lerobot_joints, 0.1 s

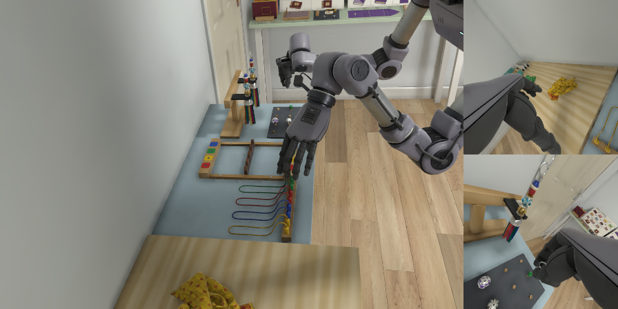R joints 9 16 97 -21 -96 71, 458 -464 159, 0 -1 -100, 23 -97 1, 5, tips 14 35 124, 21 53 125, 5 57 125, -12 43 56, -28 40 51. L joints 30 8 115 160 111 -147, 560 266 330, 9 0 -100, -67 -74 -7, 96, tips 15 12 123, 26 -105 124, 5 -106 125, -16 -106 122, -40 -102 103. Torso joints 599. Base. Camera 711 1066 934, 0 -82 -58, -99 8 -11
{"right_j1.pos": 9.1, "right_j2.pos": 15.6, "right_j3.pos": 97.2, "right_j4.pos": -21.2, "right_j5.pos": -96.0, "right_j6.pos": 71.4, "right_grip.pos": 5, "right_thumb_x.pos": 14.4, "right_thumb_y.pos": 35.2, "right_thumb_z.pos": 124.2, "right_index_x.pos": 20.9, "right_index_y.pos": 53.0, "right_index_z.pos": 125.2, "right_middle_x.pos": 5.0, "right_middle_y.pos": 56.6, "right_middle_z.pos": 125.1, "right_ring_x.pos": -11.8, "right_ring_y.pos": 43.1, "right_ring_z.pos": 55.9, "right_little_x.pos": -27.8, "right_little_y.pos": 40.4, "right_little_z.pos": 50.7, "left_j1.pos": 29.8, "left_j2.pos": 7.5, "left_j3.pos": 115.1, "left_j4.pos": 159.6, "left_j5.pos": 111.4, "left_j6.pos": -146.5, "left_grip.pos": 100, "left_thumb_x.pos": 15.0, "left_thumb_y.pos": 12.0, "left_thumb_z.pos": 123.1, "left_index_x.pos": 25.9, "left_index_y.pos": -105.4, "left_index_z.pos": 124.4, "left_middle_x.pos": 5.0, "left_middle_y.pos": -106.2, "left_middle_z.pos": 125.3, "left_ring_x.pos": -16.1, "left_ring_y.pos": -106.4, "left_ring_z.pos": 121.7, "left_little_x.pos": -39.7, "left_little_y.pos": -102.0, "left_little_z.pos": 103.2, "t1.pos": 598.7, "forward.pos": 0.0, "left.pos": 0.0, "turn_left.pos": 0.0}

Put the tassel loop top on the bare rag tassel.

{"right_j1.pos": 15.5, "right_j2.pos": 14.0, "right_j3.pos": 96.3, "right_j4.pos": -21.4, "right_j5.pos": -96.5, "right_j6.pos": 62.8, "right_grip.pos": 0, "right_thumb_x.pos": 15.0, "right_thumb_y.pos": 43.8, "right_thumb_z.pos": 122.0, "right_index_x.pos": 21.0, "right_index_y.pos": 49.1, "right_index_z.pos": 123.9, "right_middle_x.pos": 5.0, "right_middle_y.pos": 51.0, "right_middle_z.pos": 122.8, "right_ring_x.pos": -11.7, "right_ring_y.pos": 42.9, "right_ring_z.pos": 55.8, "right_little_x.pos": -27.4, "right_little_y.pos": 39.7, "right_little_z.pos": 51.4, "left_j1.pos": 29.8, "left_j2.pos": 7.5, "left_j3.pos": 115.1, "left_j4.pos": 159.7, "left_j5.pos": 111.4, "left_j6.pos": -146.5, "left_grip.pos": 100, "left_thumb_x.pos": 15.0, "left_thumb_y.pos": 11.9, "left_thumb_z.pos": 123.1, "left_index_x.pos": 25.9, "left_index_y.pos": -105.4, "left_index_z.pos": 124.4, "left_middle_x.pos": 5.0, "left_middle_y.pos": -106.2, "left_middle_z.pos": 125.3, "left_ring_x.pos": -16.1, "left_ring_y.pos": -106.4, "left_ring_z.pos": 121.6, "left_little_x.pos": -39.7, "left_little_y.pos": -102.0, "left_little_z.pos": 103.2, "t1.pos": 598.7, "forward.pos": 0.1, "left.pos": -0.1, "turn_left.pos": 0.0}
